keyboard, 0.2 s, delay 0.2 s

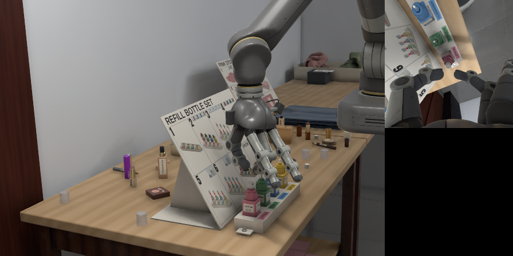R 124 405 1225, 1 100 -1, 54 -1 -84, 21, tips 0 -23 158, 30 123 158, 0 21 160, -30 121 160. Base. Camera 543, -1 24 97, 100 3 0

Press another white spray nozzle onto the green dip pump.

> a10 r41 w6 e6
